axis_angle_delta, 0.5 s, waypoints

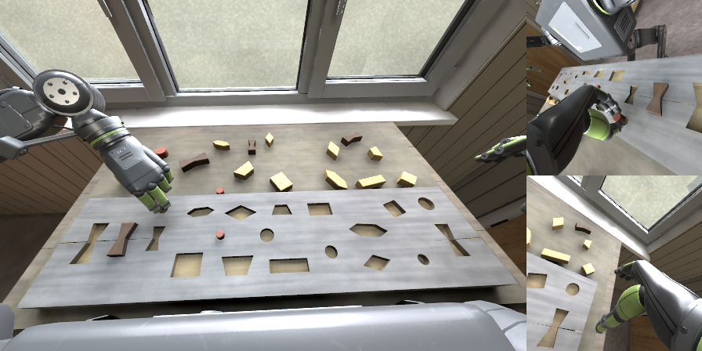R 278 -470 161, 1 0 -100, 99 -16 1, 96, tips 15 -12 123, 21 106 124, 4 106 125, -13 107 122, -28 104 102. L 303 222 89, 1 0 -100, 67 74 0, 11, tips 15 -34 124, 24 -61 125, 6 -59 125, -10 -43 56, -22 -41 51. Base. Head -2 51. Camera 95 -4 425, 63 -2 -78, -4 -100 0

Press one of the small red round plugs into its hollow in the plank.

left position: 0.2 -0.1 -1.3; rotation: -0.10 0.12 -0.99 6.0; gripper: 0.0; thumb: 0.2 -1.1 -0.3; index: -0.2 1.0 -0.3; middle: 0.0 0.3 -0.1; ring: 0.0 0.0 0.0; little: 0.0 0.0 0.0
